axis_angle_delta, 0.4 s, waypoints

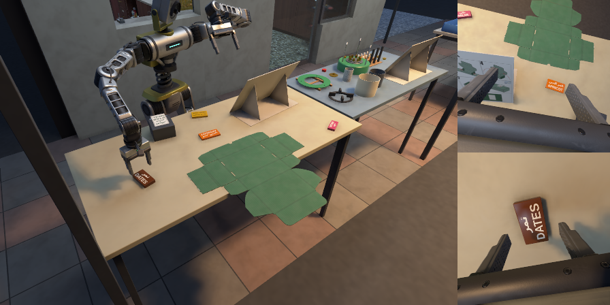R 471 -559 85, 0 0 -100, -6 -100 0, 78. L 425 79 410, 61 -18 -77, -29 -96 0, 110. Base. Camera 1346 -999 881, -51 59 -62, 76 64 -1

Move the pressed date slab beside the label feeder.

right position: -0.7 0.5 -5.5; rotation: -0.03 -0.10 -0.99 0.5
